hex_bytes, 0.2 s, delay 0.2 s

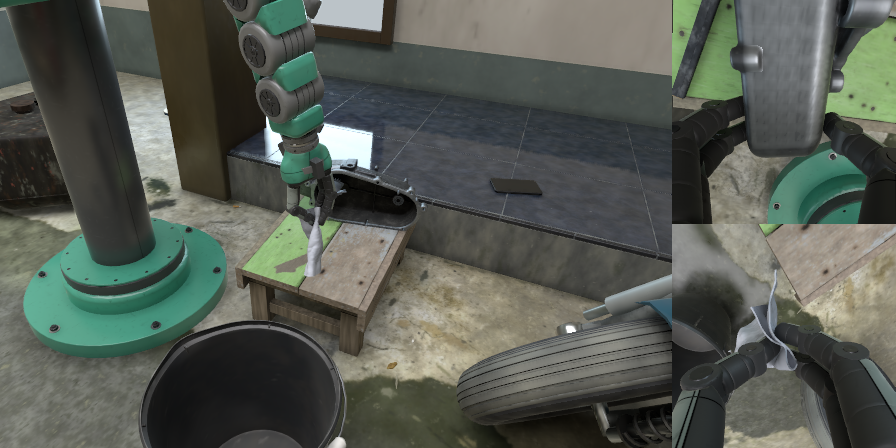R -23 451 705, 17 98 7, 78 -18 60, 0, tips 0 -11 144, 12 1 145, -12 -1 146. L -82 578 1147, 15 98 -11, -25 -7 -97, 54, tips 0 39 145, 12 -34 146, -12 -32 147. Camera 903, 2 55 83, 100 -3 0

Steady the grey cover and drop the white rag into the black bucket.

6886207EE8758088F5FFD80081C7F28007F47F28007E67F3800801800800800800AEB800800800800800800800800800
